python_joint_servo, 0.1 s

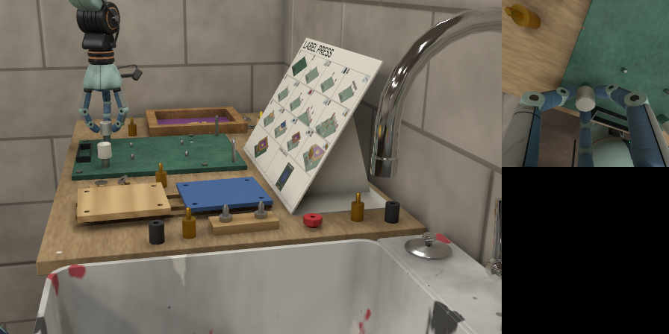R joints -61 26 114 -12 37 154, 197 394 57, 0 0 -100, 12 -99 0, 32, tips 0 -24 146, 21 12 146, -21 12 146. Torso joints 268. Base. Camera 543 -974 391, 0 95 -30, 100 0 1
arm.servo_j([-1.069, 0.458, 1.990, -0.210, 0.637, 2.684])
arm.gripper.move(0.032)
arm.move_thumb(0.000, -0.024, 0.146)
arm.move_index(0.021, 0.012, 0.146)
arm.move_middle(-0.021, 0.012, 0.146)
torso.move(0.268)
base.move(0.000, 0.000, 0.000)

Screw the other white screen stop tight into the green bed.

arm.servo_j([-1.070, 0.458, 1.989, -0.212, 0.638, 2.180])
arm.gripper.move(0.035)
arm.move_thumb(0.000, -0.025, 0.146)
arm.move_index(0.023, 0.013, 0.147)
arm.move_middle(-0.023, 0.013, 0.147)
